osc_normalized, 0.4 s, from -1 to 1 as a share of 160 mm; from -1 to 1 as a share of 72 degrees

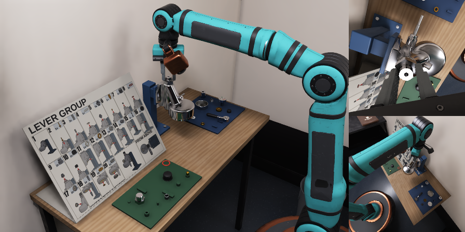R 635 276 289, 0 0 -100, -58 -82 0, 28. Base. Camera -399 919 906, 70 -45 -55, -55 -84 -1

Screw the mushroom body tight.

[-0.001, 0.001, -0.002, 0.002, -0.001, 0.082, 0.99, 0.000, 0.000, 0.000]
